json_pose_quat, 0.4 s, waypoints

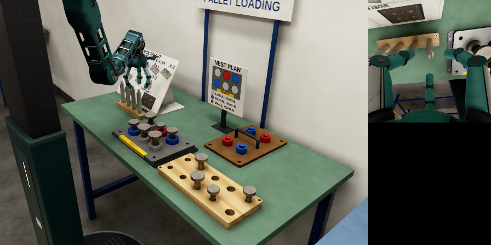R 447 226 995, 0 0 -100, -66 -75 0, 64, tips 0 -40 153, 35 20 153, -35 20 153. Base. Camera -387 -977 1511, 62 65 -45, 73 -68 1
{"arm": {"position": [0.447, 0.226, 0.995], "rotation": [0.000, -0.936, 0.353, 0.001], "gripper": 0.064, "thumb": [0.000, -0.040, 0.153], "index": [0.035, 0.020, 0.153], "middle": [-0.035, 0.020, 0.153]}, "base": [0.000, 0.000, 0.000]}

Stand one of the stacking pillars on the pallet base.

{"arm": {"position": [0.446, 0.226, 0.971], "rotation": [0.002, -0.937, 0.349, -0.002], "gripper": 0.045, "thumb": [0.000, -0.032, 0.152], "index": [0.028, 0.016, 0.152], "middle": [-0.028, 0.017, 0.152]}}
